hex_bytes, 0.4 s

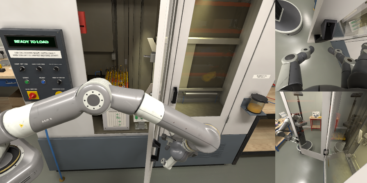R 158 648 521, -33 84 42, 38 -29 88, 45, tips 0 -35 176, 30 125 157, 0 33 178, -30 124 157. Base. Camera 1717, 2 51 86, 100 -3 0

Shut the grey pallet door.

88782982281194086FCF88008707E98007C68368007687DD8007CF830800800800
